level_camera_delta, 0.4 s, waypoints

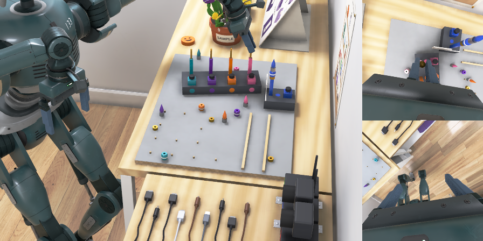R -288 878 1211, 0 100 0, -60 0 -80, 110. L 231 1017 1803, 42 90 -10, -23 0 -97, 16. Base. Camera 1967, 0 59 81, 100 1 0

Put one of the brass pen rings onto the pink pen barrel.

L500520500500500500484 B500500500
